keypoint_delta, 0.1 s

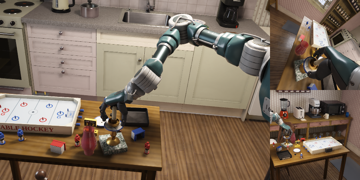R -34 639 860, -1 100 0, -92 -1 38, 59, tips 17 10 125, 24 83 126, 6 84 125, -10 41 60, -22 40 54. Camera 770, 4 50 86, 100 -7 0

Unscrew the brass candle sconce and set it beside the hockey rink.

R499501500480499464522501534t498500500i500501500m500500500r500498504l501500504
